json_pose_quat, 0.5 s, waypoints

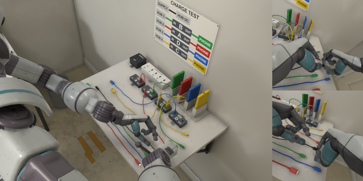R 502 -313 834, -1 26 -97, 100 5 0, 0, tips 25 45 132, 27 71 135, 9 54 80. L 500 -238 890, 2 -84 -54, -100 -6 5, 10, tips 21 -36 153, 23 -79 155, 8 -55 93. Base. Camera 73 -696 1882, 41 55 -73, 80 -60 0
{"right": {"position": [0.502, -0.313, 0.834], "rotation": [0.094, -0.683, -0.719, -0.090], "gripper": 0.000, "thumb": [0.025, 0.045, 0.132], "index": [0.027, 0.071, 0.135], "middle": [0.009, 0.054, 0.080]}, "left": {"position": [0.500, -0.238, 0.890], "rotation": [0.344, 0.649, -0.592, 0.332], "gripper": 0.010, "thumb": [0.021, -0.036, 0.153], "index": [0.023, -0.079, 0.155], "middle": [0.008, -0.055, 0.093]}, "base": [0.000, 0.000, 0.000]}

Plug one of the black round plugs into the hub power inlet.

{"right": {"position": [0.502, -0.310, 0.841], "rotation": [0.128, -0.678, -0.713, -0.121], "thumb": [0.025, 0.051, 0.129], "index": [0.029, 0.063, 0.131], "middle": [0.009, 0.056, 0.079]}, "left": {"position": [0.500, -0.252, 0.875], "rotation": [0.343, 0.650, -0.591, 0.333], "gripper": 0.011, "index": [0.023, -0.080, 0.155], "middle": [0.008, -0.054, 0.093]}, "base": [-0.001, 0.000, 0.000]}
